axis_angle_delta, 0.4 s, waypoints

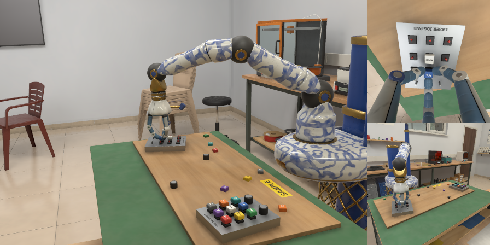R 611 -220 60, -2 -1 -100, 72 69 -2, 17, tips 0 -17 146, 15 9 145, -14 7 146. Base. Camera 892 1092 462, -27 -93 -25, -96 28 -4

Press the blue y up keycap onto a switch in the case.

position: -0.1 0.0 0.2; gripper: 2.3; thumb: 0.0 -0.4 0.1; index: 0.2 0.1 0.1; middle: -0.3 0.2 0.1
base: 0.0 0.0 0.0
